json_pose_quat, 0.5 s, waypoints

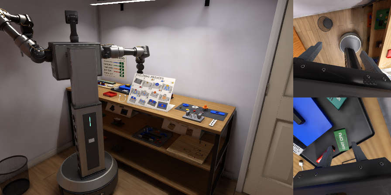R 218 -719 75, 0 0 -100, -5 -100 0, 53. L 396 285 438, 0 0 -100, 0 -100 0, 110. Base. Camera -1528 410 639, 77 -54 -32, -57 -82 2
{"right": {"position": [0.218, -0.719, 0.075], "rotation": [0.001, 1.000, -0.024, 0.002], "gripper": 0.053}, "left": {"position": [0.396, 0.285, 0.438], "rotation": [0.000, 1.000, 0.000, 0.000], "gripper": 0.110}, "base": [0.000, 0.000, 0.000]}

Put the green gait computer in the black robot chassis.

{"right": {"position": [0.219, -0.719, 0.031]}}
